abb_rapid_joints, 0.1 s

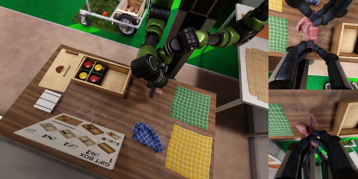R joints -5 9 94 43 -109 109, 457 -112 239, -25 -2 -97, 6 -100 0, 0, tips 0 -4 146, 12 8 147, -12 3 147. L joints -50 -3 106 14 -63 135, 381 -117 238, 29 1 -96, 4 -100 1, 0, tips 0 5 147, 12 -7 148, -12 -9 147. Torso joints 843. Base. Camera 776 -149 813, -41 -8 -91, -34 94 7
T_ROB_R: MoveAbsJ [-4.6,8.6,93.6,43.3,-109.2,108.9], vmax, fine, tool0;
T_ROB_R: g_MoveTo 0.0;
T_ROB_R: Set_thumb [0.0,-3.8,146.4];
T_ROB_R: Set_index [11.5,7.7,147.5];
T_ROB_R: Set_middle [-11.5,3.4,146.5];
T_ROB_L: MoveAbsJ [-50.2,-2.9,106.5,13.6,-62.7,134.8], vmax, fine, tool0;
T_ROB_L: g_MoveTo 0.0;
T_ROB_L: Set_thumb [0.0,4.6,146.6];
T_ROB_L: Set_index [11.5,-7.4,147.6];
T_ROB_L: Set_middle [-11.5,-9.0,147.3];
Set_torso [842.6];
Set_base [0.0,0.0,0.0];

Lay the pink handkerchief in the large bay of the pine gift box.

T_ROB_R: MoveAbsJ [-4.4,8.6,93.6,43.4,-109.2,108.7], vmax, fine, tool0;
T_ROB_R: Set_thumb [0.0,6.0,141.7];
T_ROB_R: Set_index [11.5,-1.0,144.3];
T_ROB_R: Set_middle [-11.5,-1.0,144.5];
T_ROB_L: MoveAbsJ [-50.4,-2.8,106.3,13.5,-62.8,134.9], vmax, fine, tool0;
T_ROB_L: g_MoveTo 0.5;
T_ROB_L: Set_thumb [0.0,-5.8,141.8];
T_ROB_L: Set_index [11.5,0.8,143.9];
T_ROB_L: Set_middle [-11.5,-0.9,144.4];
Set_base [0.9,-40.7,0.1];
